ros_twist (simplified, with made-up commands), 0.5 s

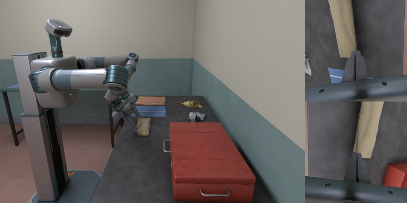R 523 -67 39, 52 5 -85, 85 0 52, 2. L 523 147 39, 52 -5 -85, -85 0 -52, 2. Base. Camera 685 -1274 625, -4 95 -31, 100 4 -1

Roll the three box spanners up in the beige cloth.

right_twist: {linear: {x: -0.006, y: 0.000, z: -0.014}, angular: {x: 0.00, y: -0.05, z: 0.00}}
right_gripper: {position: 0.001}
left_twist: {linear: {x: -0.006, y: 0.000, z: -0.014}, angular: {x: 0.00, y: -0.05, z: 0.00}}
left_gripper: {position: 0.000}
cmd_vel: {linear: {x: 0.000, y: 0.000}, angular: {z: 0.000}}
